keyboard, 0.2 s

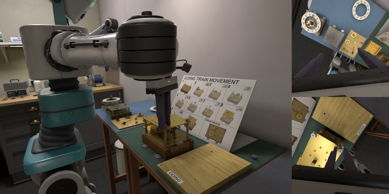R 51 223 565, 0 100 0, -61 0 -79, 24. L -185 40 1054, 0 100 0, 92 0 -40, 128. Base. Camera 357, -1 21 98, 100 7 0

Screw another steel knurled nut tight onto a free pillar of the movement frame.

R> r3
